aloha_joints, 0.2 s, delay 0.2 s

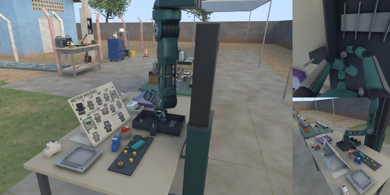R joints 49 -11 95 -57 -70 -97, 163 -290 24, -14 -26 -96, 46 84 -29, 36, tips 0 29 106, 21 12 153, -21 12 153. Torso joints 841. Base. Camera -185 959 646, 34 -88 -34, -93 -36 0
[0.859, -0.190, 1.666, -0.992, -1.225, -1.685, 0.24, 0.000, 0.029, 0.106, 0.021, 0.012, 0.153, -0.021, 0.012, 0.153, 0.841, 0.000, 0.000, 0.000]

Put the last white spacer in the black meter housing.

[0.859, -0.190, 1.666, -0.992, -1.225, -1.685, 0.25, 0.000, 0.029, 0.106, 0.020, 0.012, 0.153, -0.020, 0.012, 0.153, 0.841, 0.000, 0.000, 0.000]
